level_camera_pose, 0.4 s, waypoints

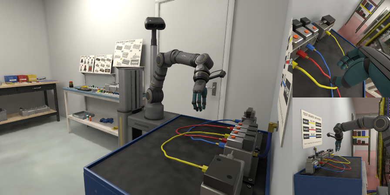R 223 177 653, 12 98 -15, -66 -4 -75, 29, tips 13 19 104, 17 60 105, 3 60 105. Base. Camera 324, 0 20 98, 100 0 0
R556544413512598485434496425029t500500500i500500500m500500500 B500500500

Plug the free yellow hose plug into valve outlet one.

done
